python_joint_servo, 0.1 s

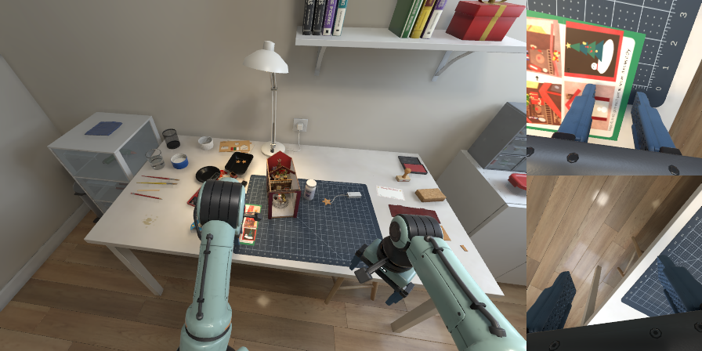R joints -38 34 4 77 -23 77 47, 357 71 246, 0 0 -100, 0 100 0, 94. L joints 20 22 -36 107 13 34 72, 208 506 24, 0 0 -100, -71 -70 0, 43. Torso joints 283. Camera 6 66 820, 44 58 -69, 80 -61 0
right.servo_j([-0.661, 0.587, 0.071, 1.353, -0.408, 1.346, 0.818])
right.gripper.move(0.094)
left.servo_j([0.351, 0.392, -0.621, 1.868, 0.231, 0.594, 1.262])
left.gripper.move(0.043)
torso.move(0.283)

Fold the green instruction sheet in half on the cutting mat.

left.servo_j([0.358, 0.400, -0.616, 1.867, 0.238, 0.585, 1.255])
